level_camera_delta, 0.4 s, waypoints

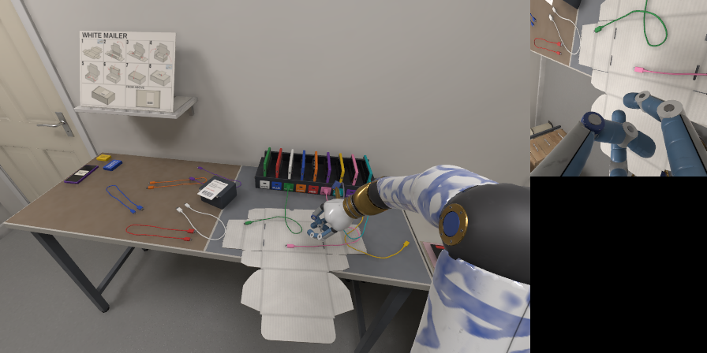R 140 549 489, -54 79 29, 70 62 -36, 24, tips 0 29 102, 13 8 146, -14 8 147. Base. Camera 721, 0 59 80, 100 0 0

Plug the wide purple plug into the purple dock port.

R501500501500500500501t500500501i501501500m500500500 B500516500
